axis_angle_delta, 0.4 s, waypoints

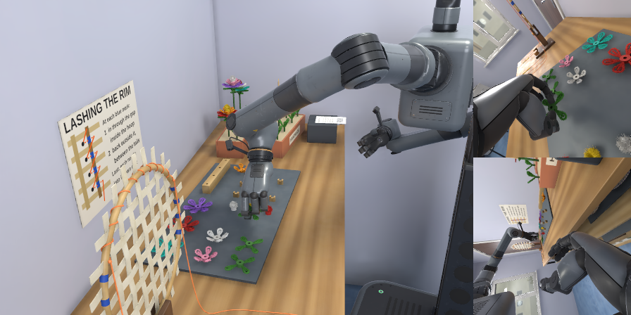R 217 -57 941, -34 83 44, 64 55 -53, 50, tips 17 13 124, 27 79 125, 6 80 125, -16 80 121. L 398 504 911, -4 -1 -100, 30 -96 0, 4, tips 17 -31 107, 25 -58 109, 6 -44 64, -13 -42 58. Base. Camera -25 1328 1491, 45 -79 -41, -88 -47 -5

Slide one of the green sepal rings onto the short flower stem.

right position: 0.1 0.0 0.1; gripper: 5.0; thumb: 0.0 -0.1 0.0; index: 0.0 0.1 0.0; middle: 0.0 0.0 0.0; ring: 0.0 0.0 0.0
left position: 6.8 -4.3 5.0; rotation: -0.14 0.20 -0.97 23.6; gripper: 0.0; thumb: 0.2 -0.5 -0.2; index: 0.0 0.5 -0.2; middle: 0.0 0.0 0.0; ring: 0.0 -0.1 -0.1
base: 0.0 0.0 0.0
